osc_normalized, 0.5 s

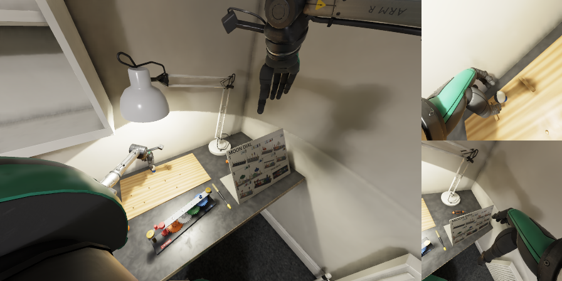R 489 86 574, 0 0 -100, 100 0 0, 96, tips 15 -12 123, 21 106 124, 4 106 125, -13 107 122, -28 104 102. L 447 659 86, -1 -1 -100, -65 -76 1, 49, tips 15 -15 124, 24 -79 125, 7 -78 125, -10 -40 66, -21 -39 59. Base. Camera 83 41 725, 70 38 -60, 47 -88 -1

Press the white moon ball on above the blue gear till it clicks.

[0.000, 0.000, 0.000, 0.000, 0.000, 0.000, -1.00, 0.000, 0.000, 0.000, 0.000, 0.000, 0.000, 0.000, 0.000, 0.000, 0.000, 0.000, 0.000, 0.000, 0.000, 0.000, -0.011, 0.018, -0.188, 0.000, 0.000, 0.000, 0.19, -0.003, -0.032, -0.002, 0.000, 0.033, 0.000, 0.000, 0.033, 0.000, 0.000, 0.000, 0.000, 0.000, 0.000, 0.000, 0.000, 0.000, 0.000]
